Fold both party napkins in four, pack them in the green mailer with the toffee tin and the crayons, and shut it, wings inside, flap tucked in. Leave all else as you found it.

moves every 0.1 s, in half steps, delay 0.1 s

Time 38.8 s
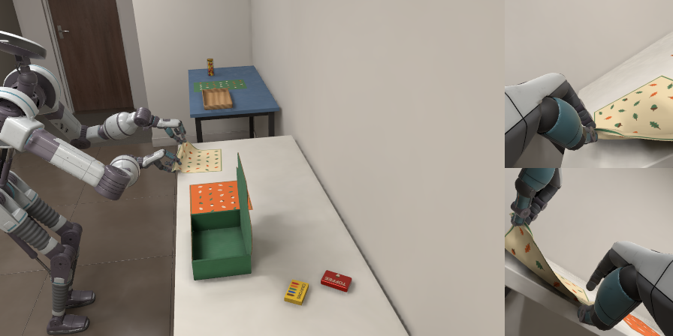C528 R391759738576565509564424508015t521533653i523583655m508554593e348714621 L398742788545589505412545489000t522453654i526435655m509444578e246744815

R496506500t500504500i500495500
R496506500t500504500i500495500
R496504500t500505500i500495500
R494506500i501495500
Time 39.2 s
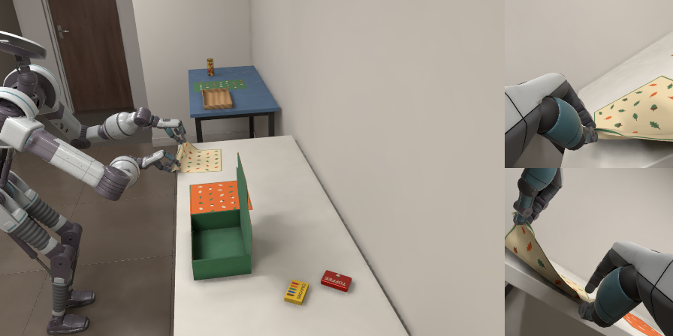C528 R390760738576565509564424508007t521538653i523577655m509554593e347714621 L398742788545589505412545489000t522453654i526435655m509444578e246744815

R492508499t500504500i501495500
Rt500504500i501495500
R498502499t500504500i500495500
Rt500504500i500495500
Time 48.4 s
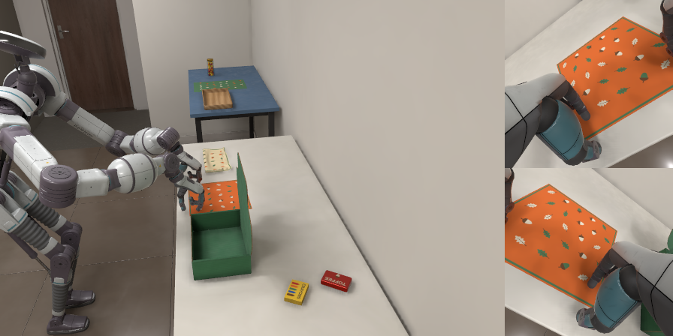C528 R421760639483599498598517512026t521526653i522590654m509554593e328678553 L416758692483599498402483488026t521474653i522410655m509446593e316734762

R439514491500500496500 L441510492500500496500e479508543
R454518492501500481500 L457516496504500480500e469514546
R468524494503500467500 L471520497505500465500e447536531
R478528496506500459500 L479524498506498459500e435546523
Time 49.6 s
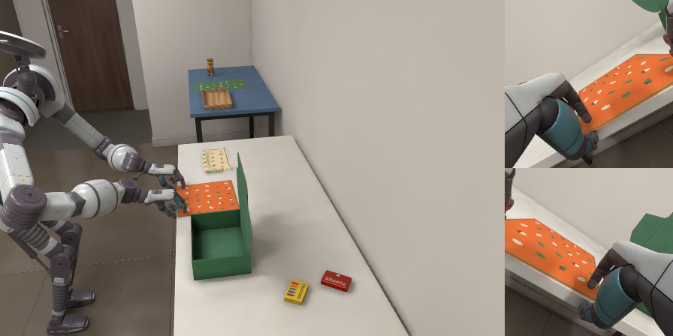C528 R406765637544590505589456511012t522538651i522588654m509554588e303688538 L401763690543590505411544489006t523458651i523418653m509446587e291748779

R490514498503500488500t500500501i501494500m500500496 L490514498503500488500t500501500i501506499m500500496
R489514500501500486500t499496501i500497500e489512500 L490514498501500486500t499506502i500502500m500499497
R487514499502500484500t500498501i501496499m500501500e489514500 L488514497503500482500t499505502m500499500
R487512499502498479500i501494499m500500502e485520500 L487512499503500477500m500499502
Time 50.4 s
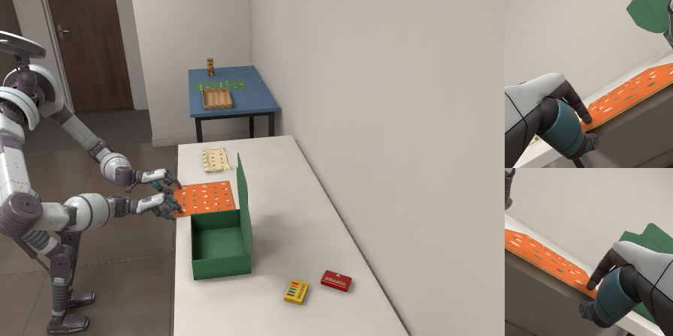C528 R403767636569572508571430508009t522540652i523584654m509554586e297695538 L398765689569572509429570491008t522461652i523419654m509446586e281752781

R490494503503498482500t500502500i500494499 L491494496503502482500t500498500i501505499m500500501
R495484502t499497502i499504501m499500507 L496484499t500497500i500505499
R496480500500500500500t499500501i499506501 L496482500500500500500t500497499i500503499
R497484501t499501501i499506501 L496486500t499502501i499498501m500500507
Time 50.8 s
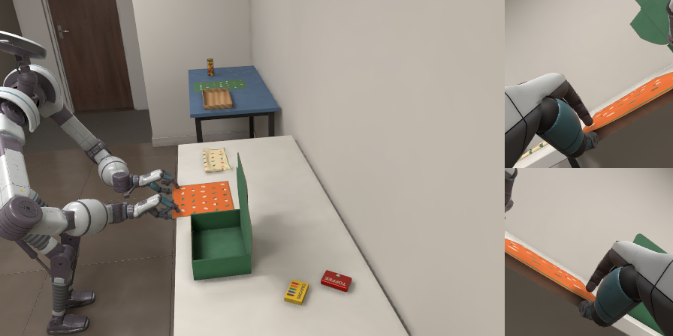C528 R401765636577563509563423508009t522539653i523583654m509554589e294699539 L396763689577563509437577493003t522458652i524425654m509446586e278753782

Rt500504500 L498494499499500502500t500500501i500500501
Rt500504500
Rt500504500 Lt500497501i500503501
Rt500504500 Lt500496500i500503500
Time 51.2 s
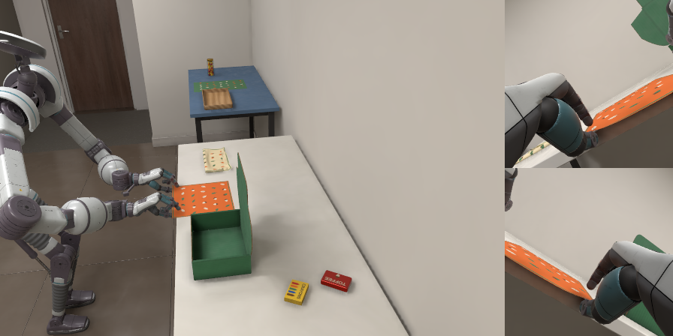C528 R401763636576564509564423508008t521542653i522587655m508554593e294697538 L396761689576564509436577493002t522458653i524425655m509446593e278753782

Rt500503500 Lt500496500i501504500
Rt500503500 Lt500495500i501505500
Rt500503500
Rt500503500 Lt499496500i500505500
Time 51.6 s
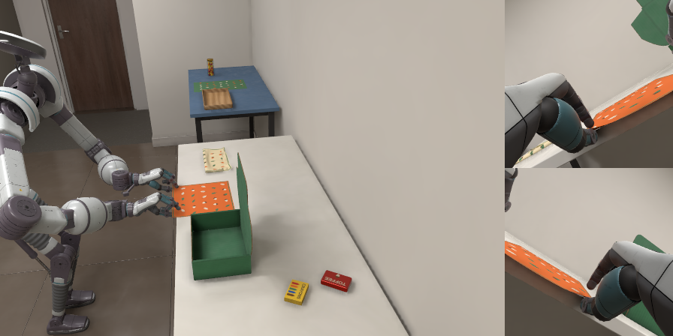C528 R401763636576564509564423508004t522546653i522587655m508554593e294697538 L396761689576564509436577493000t522454653i524428655m509446593e278753782

Rt500503500 Lt499495500i500505500
Rt500503500 Lt500495500i501505500
Lt500495500i501506499
Rt500504498i501494499m500500499 Li501505499
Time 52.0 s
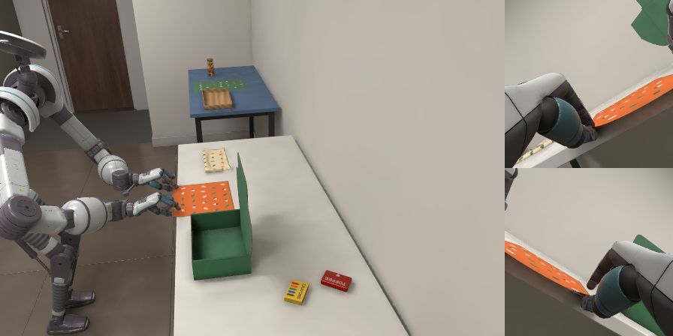C528 R401763636576564509564423508000t522550653i522587655m508554593e294697538 L396761689576564509436577493000t521451654i525432656m509446593e278753782

Rt500499500i500499500m501500500 Lt501488496i502513496m500500498
Rt499502500i500497500 Lt502480493i503521493m500501496
Rt499500501i500497501m500500501 Lt502475490i504525490
Rt500502500 Lm500500496
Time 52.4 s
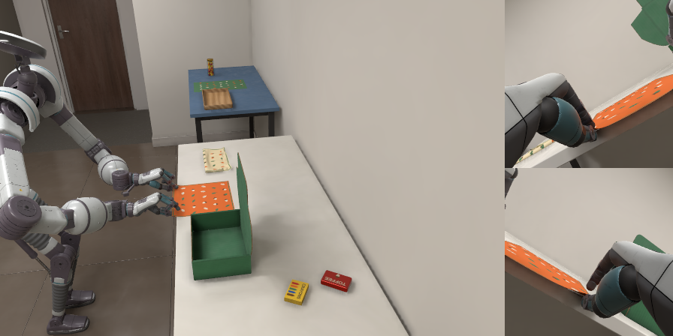C528 R401763636576564509564423508000t521551653i523584655m509554593e294697538 L396761689576564509436577493000t521451655i525433655m509446591e278753782

Rt500504500i500495500 Li504524491m500500496
Ri501494500 Lt502473491m500500496
Ri501494500 Lm500500496
Ri501494500 Lm500500496
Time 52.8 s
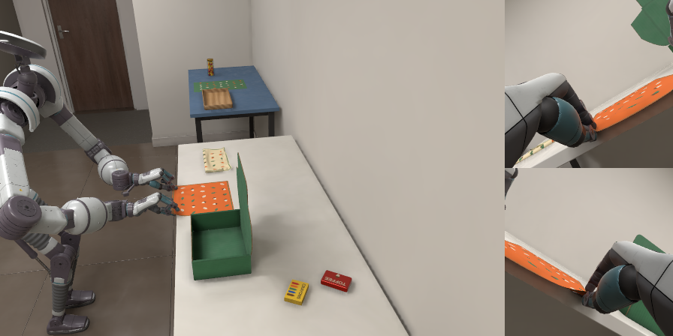C528 R401763636576564509564423508000t521555653i523578655m508554593e294697538 L396761689576564509436577493000t521451655i527436655m509446586e278753782

R500498500501500503500i501494500 L502498501t503473490i502522490m500500496
R513476501500500511500i501494500 L512476503498500510500m500500496
R527448502497500518500i501493500 L526450504496500520500m500499497e539484498
R540432503495500528500i501492500 L537434504497500529500i504524490m500499498e559474493
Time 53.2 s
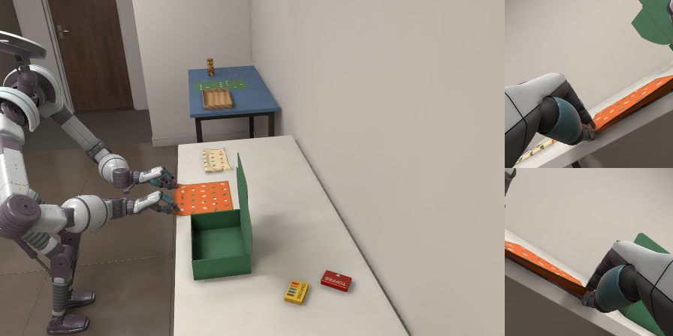C528 R402762636574566509566425507000t521554653i524573656m508554593e295696538 L397760689574566509434575492000t519449654i525435655m509446581e279753782

R543436504497500535500i501491499 L543436504497500535500m500498498e567470488
R549436507497500540500i500494498 L548438504495502539500e575466480
R550442505496500542500t501511496i502487496m500500498 L550442505494502541500e579462475
R536456506496500531500t502521493i503480493m500499496 L538458502496502531500e560470479
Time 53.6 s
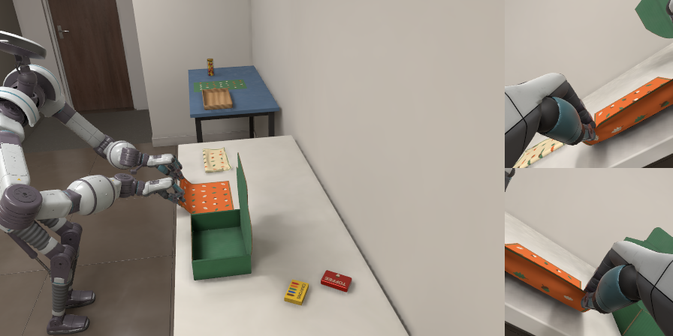C528 R412748637554584506583446510000t521550654i524568656m508554593e300686536 L406746690554584506417555490000t519448654i526435655m509444579e293746780

R516478504499500514500t503526490i504477491 L517480500498500516500e530484488
R500498500500500504500i504477491m500500496 L500498500
R499498497t503527490i504477491m500500496
Rm500500496
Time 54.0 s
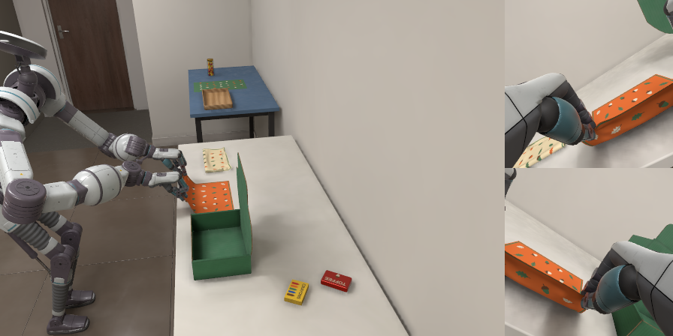C528 R415744638545589505589455510000t521550655i528564655m508553589e305681537 L409742691544589505411545490000t519448654i526435655m509444578e300743777

Rm500500496
R502502501t505526491m500500496 L502502501
R503502503i504478491m500500496 L504504501
Rm500500496
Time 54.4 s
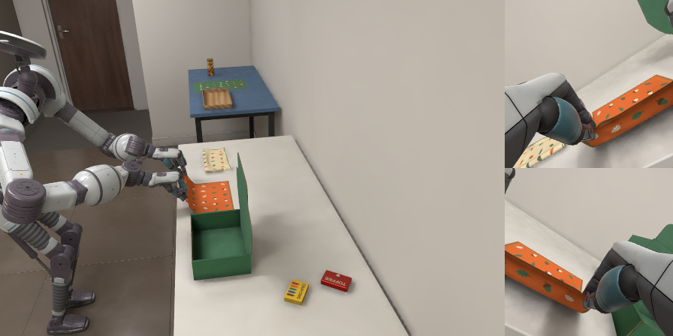C528 R415744638545589505588454510000t518551654i525565655m508554583e305681537 L410742691545589505411545489000t519448654i526435655m509444578e300742777

Rm500501497
R500500500
Rm500502498
hold
hold
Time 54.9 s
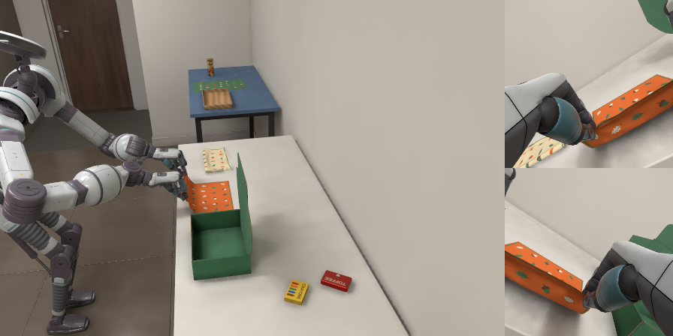C528 R415744638545589505588454510000t519552654i526566656m508555579e305681537 L410742691545589505411545489000t519448654i526435655m509444578e300742777

hold
R506498500499500504500 L507498503499500502500
R541488506497500518500t504522492i502480492e538484517 L542488508498500516500t504478493i502521492
R580476510497500533500t504519494i502483494e573472538 L579476512497500533500t504481494i502518493
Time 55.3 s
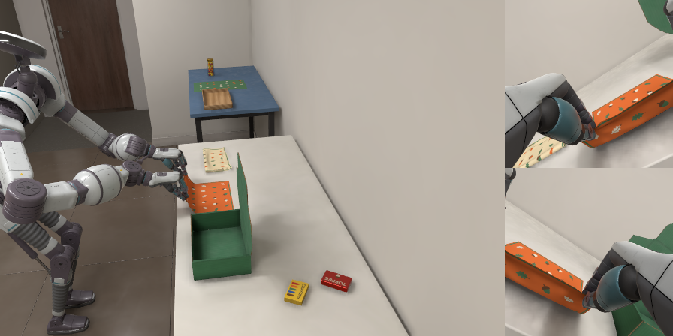C528 R415744638545589505589455510000t519552654i526566656m508556578e306681537 L410742691544589505411545489000t519448654i526435655m509444578e301742777

R607474517496500542500t504517494i502484494e594470555 L606476514496500543500t503483495i499516494
R614486517496500543500t505516495i503485495e601476570 L613488513493502545500t505488496i495511495
R612500517494500541500t504516495e601484581 L613502513493502538500t508489497i499512495
R608512515497500535500t504516495e596490590 L609514513495500535500t510489497i501511496
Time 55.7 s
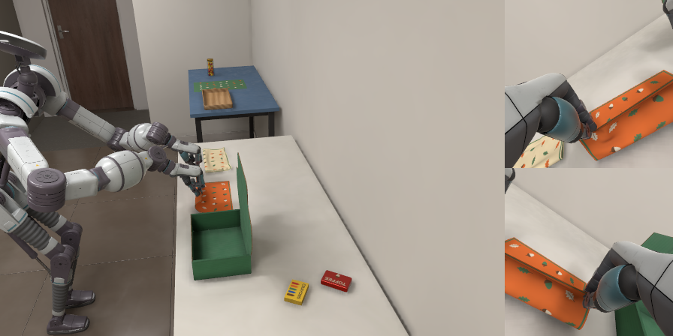C528 R431741640523597503597477511000t518552654i525565655m508556578e324676548 L426739693522597503403523488000t513443652i528439654m509443578e318731769

R602532515498500532500t504515495i501487495e589500596 L603534513496500531500t510489497
R601540512497500529500 L603540511496500526500i501509496
R582552509497500523500i501487496 L584554510496500522500
R562552507496502516500 L564552506499500514500
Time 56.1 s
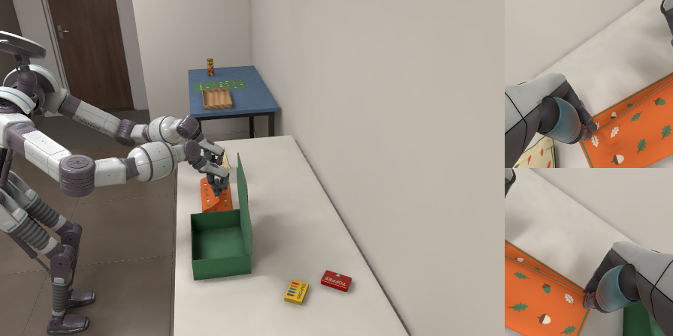C528 R455746644494600500599505512000t518551654i525564655m508556578e343675568 L450744696494600500401494488000t513445652i527440654m509444578e333715756

R544556503497502512500t505515496 L543556504500500511500t510489497i500508497
R535554503498500510500 L535554503499500508500e526456472
R523542501498500506500 L522540504e521468491
Ri502487496 L511518504500500500500
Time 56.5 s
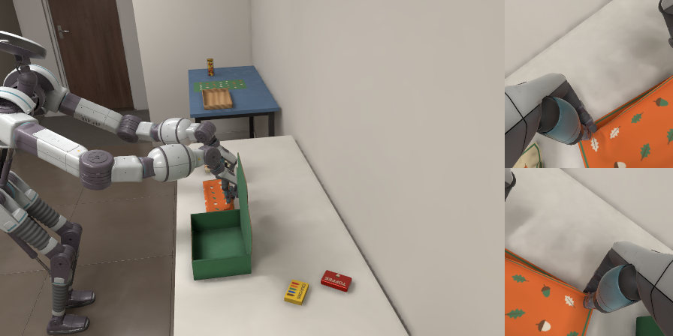C528 R465755645484599499598516512000t517552654i525566655m508556578e351679584 L460754697484599498402484488000t512445652i527441654m509444578e340705746

hold
hold
hold
hold
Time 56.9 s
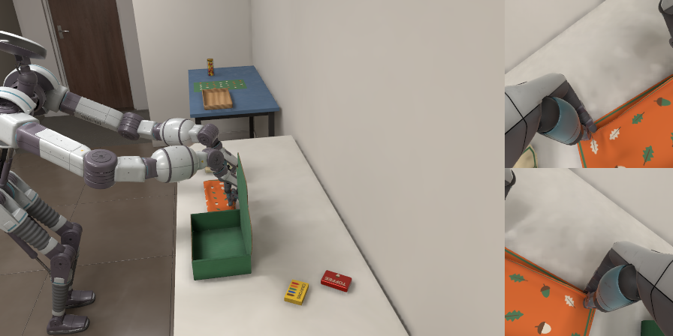C528 R467759645483598498598518512000t517552654i525566655m508556578e352680587 L462757698483598498402483489000t512445652i527441654m509444578e341703746

R500504500 Lt510489498
hold
R499502497
hold
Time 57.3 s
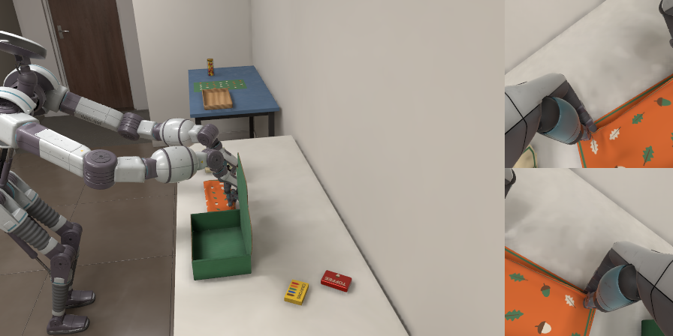C528 R467760645483598498598517512000t517552654i525566655m508556578e352680586 L462758698483598498402483489000t512445652i527441654m509444578e341703746

hold
hold
R502500501 L506502500
R506500500t505512496i502489496m500500502 L514502501t510491498i500506498m500501502e510478496
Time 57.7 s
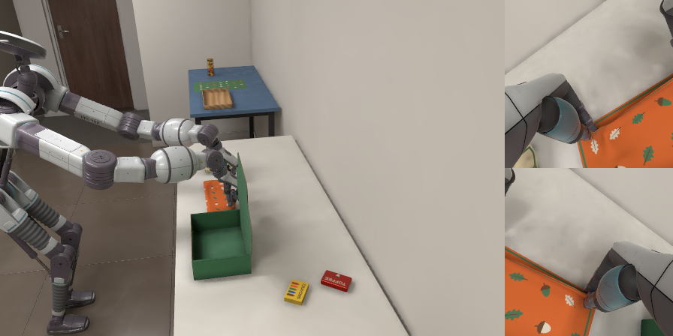C528 R467760645483598498598517512000t517552654i525566655m508556578e352680586 L462758698483599498402483489000t512445653i527441654m509443578e341703746

R521500502500500494500t505505498i501495498m500499507 L530500501500500494500t509497499i499500500m500502508e517466496
R537496504501500487500t504502499i500497499m500498513 L541496506503500488500t509500500i499498500m500502511e518464498
R543486506502500484500t504499499i499503500m500499511 L543486504501500486500t509504501i498493502m500501512e516468502
R538470507502500484500t505496499i498512502m500500507 L538472508502500484500t511508501i498488502e511474515
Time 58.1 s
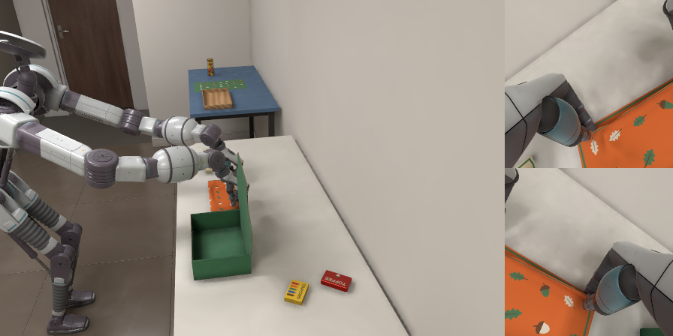C528 R472759645488599499599512512000t517549654i525564655m508554588e353681588 L469757699488599499401488488000t511447652i526441653m509446587e344697745

R521452502502500484500t505493499i497517501m500501503 L520452519501500481500t514512501i498483501m500500504e501490546
R504442501502500484500t505489498i497519499 L500442532500500483500t514515499i498482498e491508572
R484458498501500487500t501488499m500500501 L476458559500500489500t505514499i497478499e479526595
R468480498t499489500i499509498 L459480581500500496500t498511500i498486500e468536608
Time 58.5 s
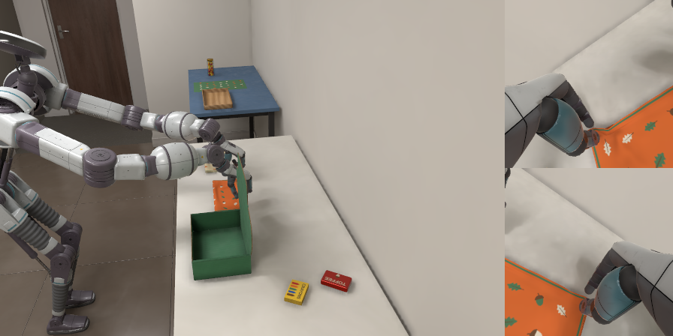C528 R476750646500600500599500512006t523540653i523579655m508555593e353678586 L472747703500600500401500488004t526460653i524425654m509446592e345695753

R465492497t498490501i499507500 L453494596t496509501i499492501e460534611
R465494497500500500500t499492501i499506501 L451496595500500500500t496507501i499496500e454538598
R463494496 L451494595e451536590
R461494495501500498500t500497500e481492467 L448494593500500500500e450528588
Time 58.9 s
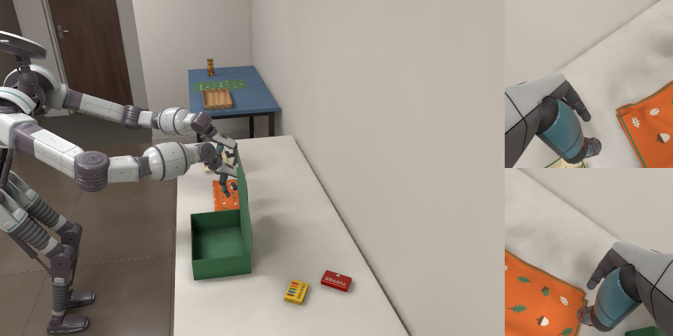C528 R469747645502600500599498512022t521529653i522588655m508555593e348677578 L463746722502600500401502488022t522471653i522412655m509446592e337702775

R463494496i500501500 L450492594e449516590
R465494497 L450494594500500500500e448512587
R463496496 L451498597e447510584
R465494497500500500500 L451496595500500500500e445506579
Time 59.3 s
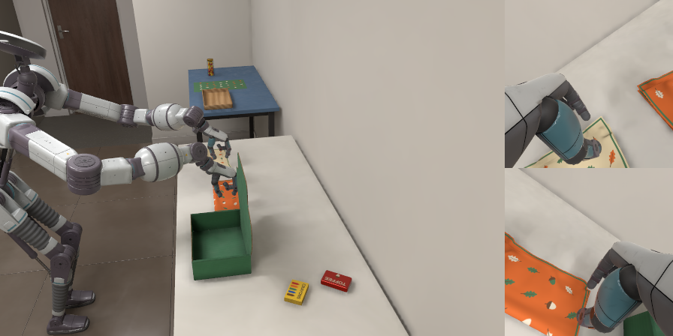C528 R462746644503600500599497512024t521527653i522589655m508555593e344676571 L453744739503600501401503488024t521473653i522410655m509446592e326707794

R465494497501500498500 L452492593e444502577
R463494496 L450492592e443498574
R464494494 L450494594500500500500e441496573
R465492497 L452492593e438492570
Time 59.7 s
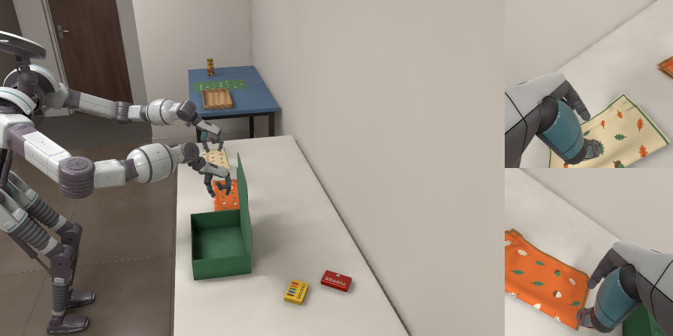C528 R453745643504600500599496512024t521527653i522589655m508555593e340676565 L442743761504600501401504489024t521473653i522410655m509446592e314707810

R465494497500500500500 L452496593e437490567
R464494499501500498500 L452494593500500500500e435486565
R463494496 L450494592e434486562
R465494497 L455494585e437484557
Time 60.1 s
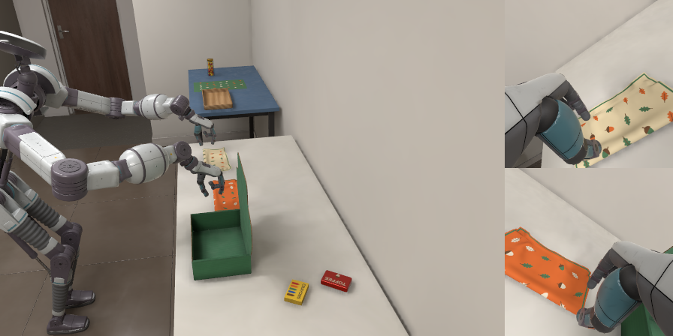C528 R446743643505600501599495512024t521527653i522589655m508555593e335675559 L431741781505600501401505489024t521473653i522410655m509446592e301705825

R478498496 L471496555500500500500
hold
R502502501
hold
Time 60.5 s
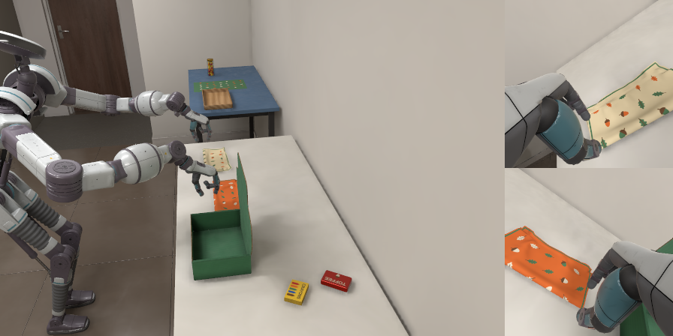C528 R442743642505600501599495512024t521527653i522589655m508555593e333675556 L426741790505600501401505489024t521473653i522410655m509446592e292703832

hold
L497500501
R497496501
R497496501 L495500502
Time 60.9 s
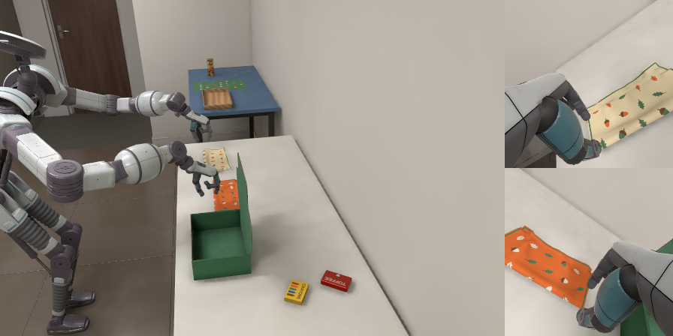C528 R442743642505600501599495512024t521527653i522589655m508555593e333675556 L426741790505600501401505488024t521473653i522410655m509446592e292703832

hold
hold
hold
R532534511497500518500 L517532496496500520500
R560566522495500539500 L531566493495500539500
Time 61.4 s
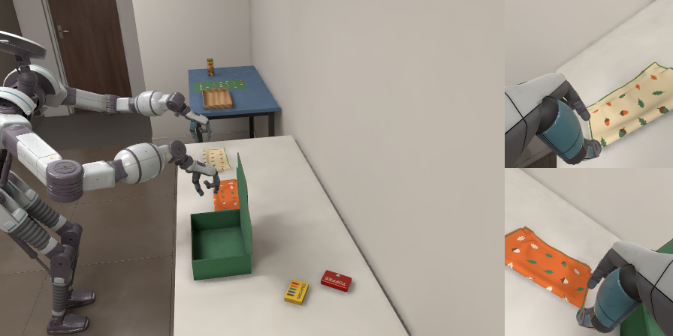C528 R442742643505600501599495512024t521527653i522589655m508555593e333674556 L426741790505600501401505488024t521473653i522410655m509446592e292703833

R569580527496500543500 L538580491494500541500
R556570520496500533500 L532570495497500533500
R526546510497500518500 L514546497499500519500
R503524499e512506524 L499524502
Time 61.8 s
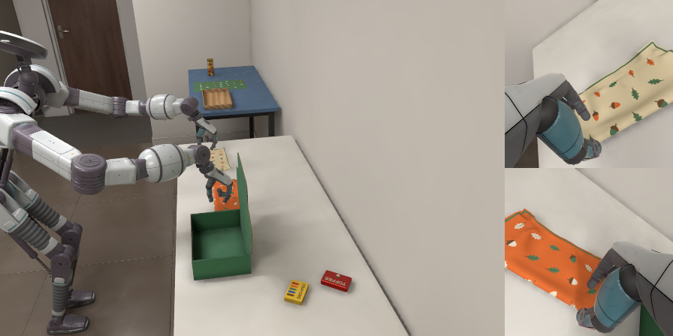C528 R453757647478598498597522512024t521527653i522589655m508554593e347678576 L431755789478598497403478488025t521473653i522410655m509446592e306704821

R496510477e496498494 L491510529
R499508459 L488508551
R491508458 L483508560
R474506468i499502500 L473508547
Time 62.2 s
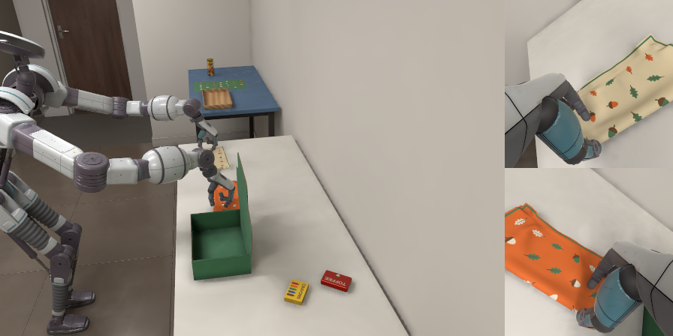C528 R453760643476597497596524511024t521527653i522588655m508554593e348679578 L430758794476597497404476489024t521473653i522412654m509446592e307703821

R447506481 L454506523e459498538
R429506495i499502500 L442506499
R420508507 L437506486i500498501
R421508516e471496460 L441506481
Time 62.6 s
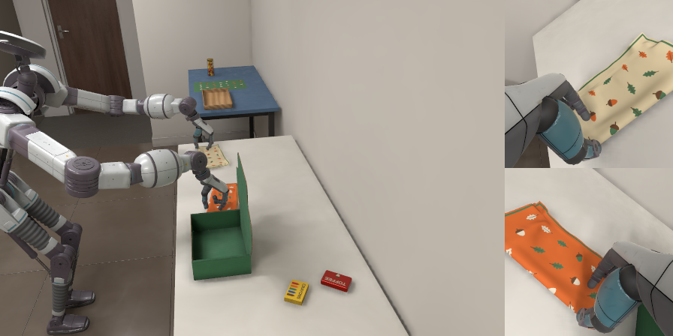C528 R444759639477597497597523511025t521527653i522590655m508554593e342679568 L422758799477597497403477488024t521473653i522411654m509446592e299703828

R424508524e476494469 L443508475
R427508531e481498477 L445508470
R429508538e485504483 L446508468i500501500
R430508541e489504489 L447508466
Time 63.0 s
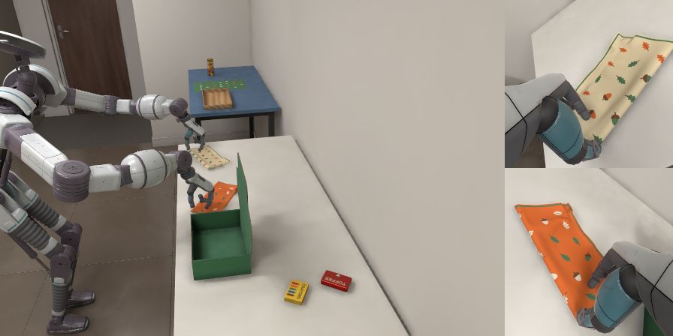C528 R429759643478597497597522511025t521527653i522590655m508554593e336678561 L411758794478597497403478488025t521473653i522409655m509446592e290704833

R434508547 L451508461
R437508555i500499500 L454508458i500501500
R442508559 L456506454i500501500
R446508560499500502500 L458506453
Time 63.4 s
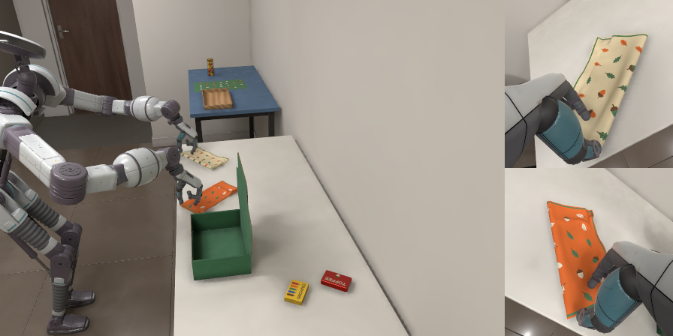C528 R416759652478597497597523511025t521527653i522590655m508554593e334679559 L401758787478597497403478488025t521473653i522410655m509446592e284705836

R456512558501500492500 L469510442500500494500i500501500
R465514555503498482500e501518509 L480512432503500482500
R474518550503498475500e498522506 L488516422504500474500
R479520548504500469500i499502501e495530507 L493518420504500469500
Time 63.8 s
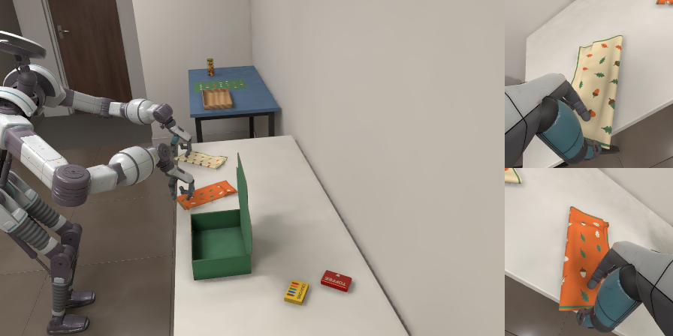C528 R408760663482598498598518511024t521527653i522588654m508554593e334682561 L395758777482598498402481488024t521473653i522412655m509446592e281708835

R483522547504500467500 L498520419503502467500i500498500
R483524547504498467500i499503501 L500520420503502467500e483544474
R483524547504498469500 L500522420503500467500e485548468
R483526547504498469500 L498522418503500467500e485554462
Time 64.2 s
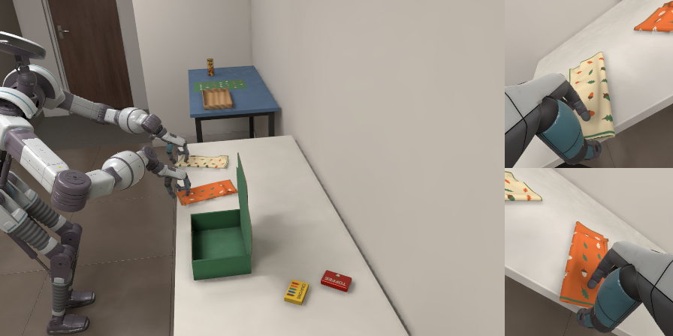C528 R405761672506600500599494511025t521527653i522589655m508554593e333689562 L395760762505600501401505488024t521473653i522412654m509446592e277717831

R484526545504498469500i500499500 L498522418504500467500e484560455
R485524543503498471500i500497500 L498522424504500469500e484558453
R490520530503500482500 L498516450502502479500
Ri501494499 L500512478
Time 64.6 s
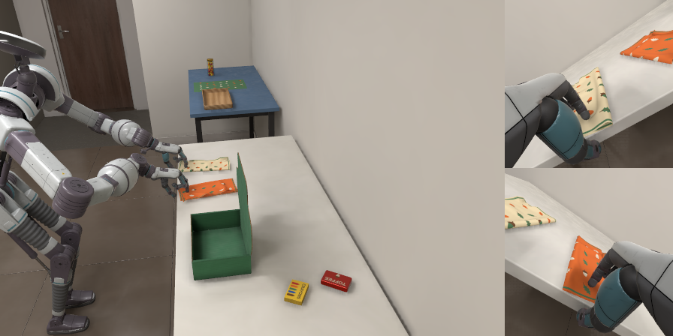C528 R403764682533594503594467511027t521527653i521594655m508554593e331698567 L396763744532595504406533488026t521473653i522408655m509446592e274728823

Ri501493499 Li500504501
Ri501492499
Ri501491499 Li500505500
Ri501491499
